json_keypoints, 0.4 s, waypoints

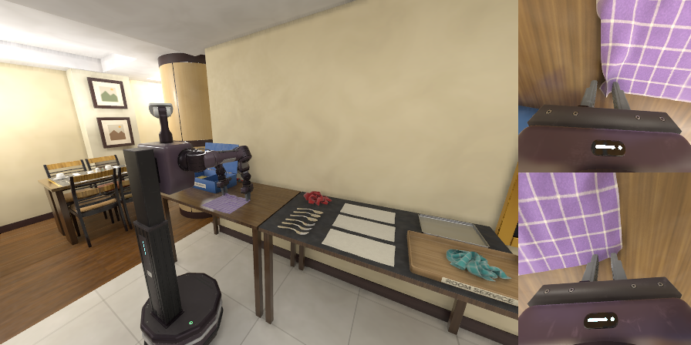R 604 -148 23, 12 4 -99, 99 0 12, 22. L 607 113 23, 13 -3 -99, -99 0 -13, 28. Base. Camera -591 -1064 656, 80 54 -26, 55 -83 -3
{"right": {"points": [589.4, -152.9, 141.6, 583.5, -148.1, 20.0, 625.3, -148.2, 25.3]}, "left": {"points": [591.9, 117.1, 142.2, 583.6, 113.0, 20.2, 631.0, 112.9, 26.3]}, "base": [0.0, 0.0, 0.000]}

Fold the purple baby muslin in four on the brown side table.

{"right": {"points": [608.1, -152.6, 156.7, 581.6, -148.2, 35.3, 646.4, -148.3, 38.5]}, "left": {"points": [609.8, 117.0, 156.4, 583.5, 113.1, 34.9, 648.6, 112.8, 38.3]}, "base": [-0.2, -0.1, 0.000]}
